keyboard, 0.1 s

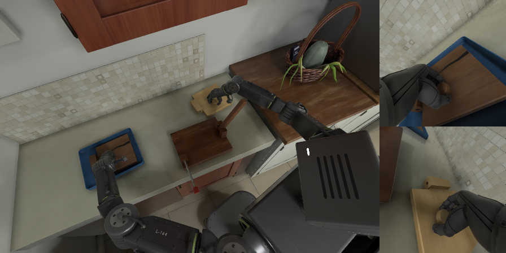R 89 882 657, 0 100 0, -94 0 34, 33, tips 13 17 104, 18 63 105, 3 62 105, -10 61 102, -23 63 92. L -441 878 314, 0 100 4, 59 3 -81, 20, tips 13 -23 104, 17 -58 106, 3 -54 105, -10 -50 102, -23 -51 92. Base. Camera 862, -6 87 49, 100 7 0

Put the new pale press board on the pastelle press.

R> x7 thumb 0 2 0 index 0 -2 0 middle 0 -1 0 ring 0 -2 0 little 0 -2 0 L> z3 thumb 0 2 0 index 0 -2 0 middle 0 -1 0 ring 0 -1 0 little 0 -1 0
